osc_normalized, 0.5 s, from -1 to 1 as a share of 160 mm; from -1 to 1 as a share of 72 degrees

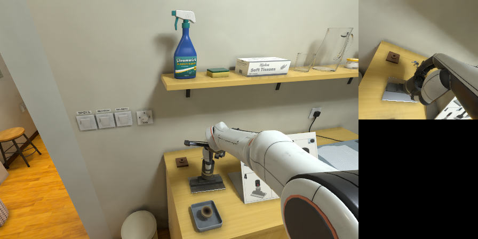R 652 161 1021, 0 0 -100, 100 2 0, 51, tips 22 31 176, 34 102 178, 9 103 178, -14 60 80, -31 59 73. Base. Camera 31 176 1599, 86 18 -48, 20 -98 0

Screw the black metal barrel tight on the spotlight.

[0.008, 0.002, 0.001, 0.000, -0.004, -0.458, 0.47, 0.000, 0.000, 0.000, 0.000, 0.000, 0.000, 0.000, 0.000, 0.000, 0.000, 0.000, 0.000, 0.000, 0.000, 0.000, 0.000, 0.000, 0.000]
